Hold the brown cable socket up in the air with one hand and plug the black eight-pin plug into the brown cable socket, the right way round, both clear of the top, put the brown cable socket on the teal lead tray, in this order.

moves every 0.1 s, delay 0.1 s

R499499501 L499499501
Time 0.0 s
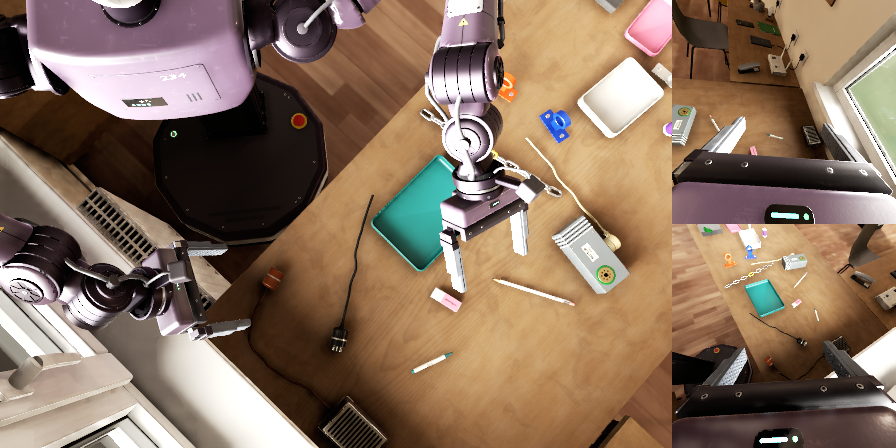C582 R464743260566575510534482408110e351676295 L558736266523558421417469453110e549706394

B499504505
B495514519
B489527536
B484537550
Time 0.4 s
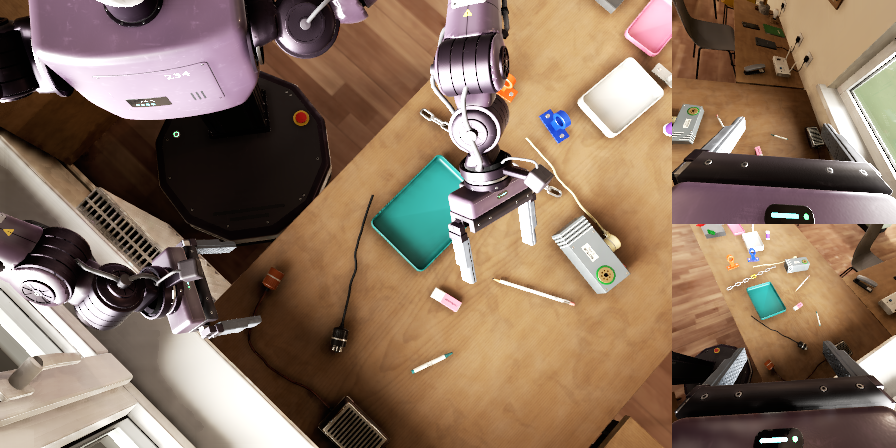C582 R470743262566574513537482409110e355676294 L564735272526558423419470450110e551706398

B481544559
B481545562
B482542557
B486534546
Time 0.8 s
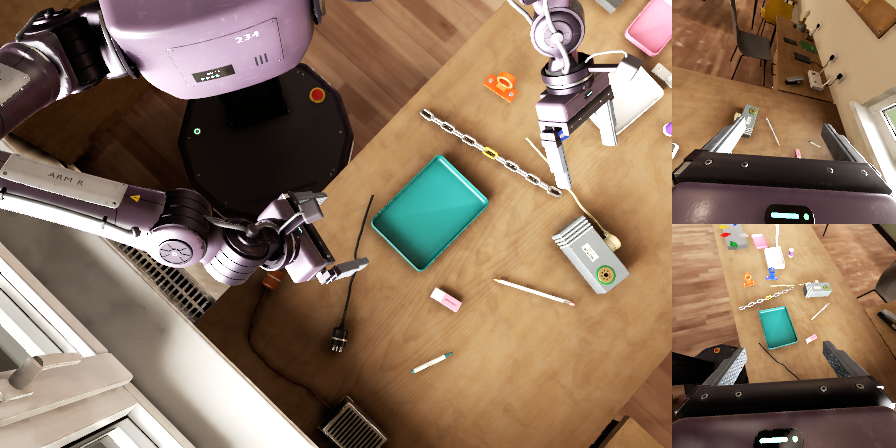C582 R509743285562575524554482417110e386676293 L600736311539558428430468436110e560706430

B491523531
B496509514
hold
hold
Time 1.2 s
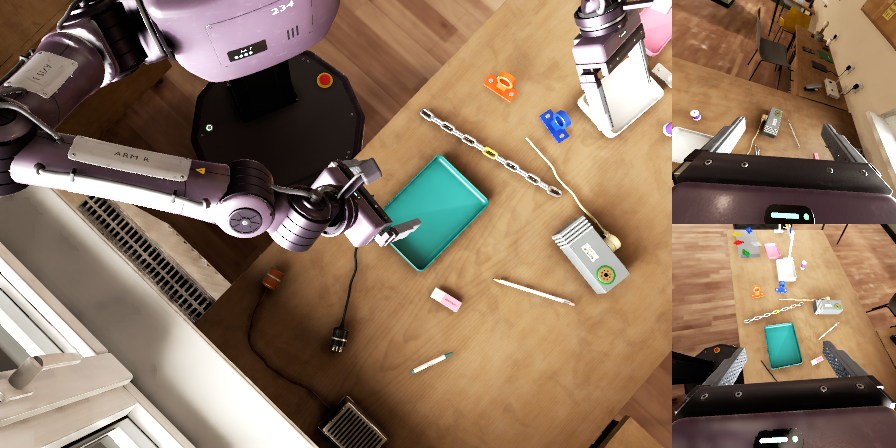C582 R522743295560575528560482422110e403676295 L611736328544558431435468431110e565706447

hold
hold
hold
hold
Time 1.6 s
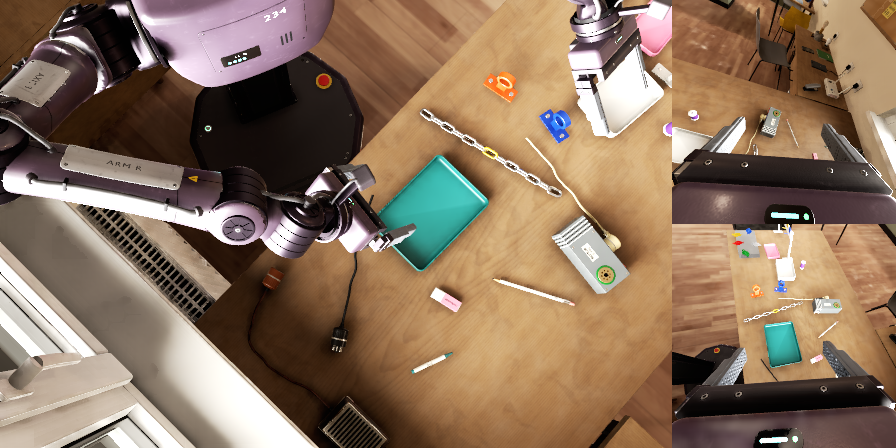C582 R522743294560575528560482422110e403676294 L610736327545558432435469431110e564706447

hold
hold
hold
R495504499500499501460 L492504495501502500460
